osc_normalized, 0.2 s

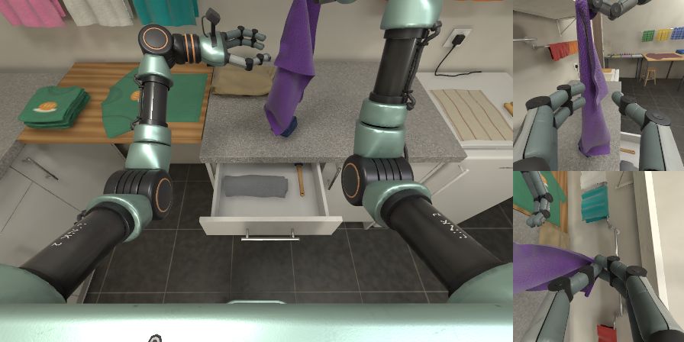R 715 -110 661, 83 47 -30, 34 0 94, 0, tips 0 -4 145, 12 2 146, -12 5 147. L 683 -11 528, 25 -96 -14, -96 -23 -14, 38, tips 0 28 146, 12 -27 146, -12 -27 147. Base. Head 0 56. Camera 126 0 829, 55 0 -83, 0 -100 0

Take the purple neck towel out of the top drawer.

[0.000, 0.000, 0.000, 0.000, 0.000, 0.000, 1.00, 0.000, 0.000, 0.000, 0.000, 0.000, 0.000, 0.000, 0.000, 0.000, 0.013, -0.061, -0.011, -0.011, 0.034, -0.028, 0.39, 0.000, 0.000, 0.000, 0.000, 0.000, 0.000, 0.000, 0.000, 0.000, 0.000, 0.000, 0.000, 0.000, 0.000]
